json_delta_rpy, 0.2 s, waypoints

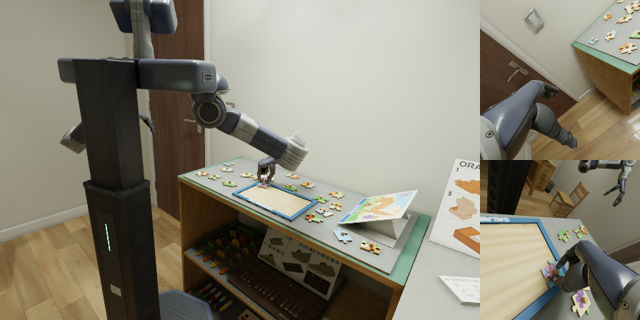R 439 -288 44, 0 8 -100, -30 95 8, 4, tips 16 33 124, 17 60 125, 7 45 63, -10 43 56, -22 41 51. L 402 409 193, 3 -2 -100, -91 42 -4, 96, tips 15 12 123, 21 -106 124, 4 -106 125, -13 -107 122, -28 -104 102. Base. Camera -618 -635 518, 86 39 -32, 42 -91 4

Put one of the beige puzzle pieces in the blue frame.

{"right": {"position": {"x": -2.2, "y": -3.8, "z": 17.5}, "rotation": {"roll": 0.0, "pitch": 0.1, "yaw": -0.5}, "grip": 0.13, "thumb": {"thumb_x": 0.0, "thumb_y": -5.1, "thumb_z": 0.0}, "index": {"index_x": -0.9, "index_y": 5.2, "index_z": 0.2}, "middle": {"middle_x": 0.0, "middle_y": 1.0, "middle_z": 4.0}, "ring": {"ring_x": 0.0, "ring_y": -3.0, "ring_z": 3.0}, "little": {"little_x": 1.0, "little_y": -3.0, "little_z": 3.0}}, "left": {"position": {"x": -0.3, "y": 0.1, "z": 0.2}}}
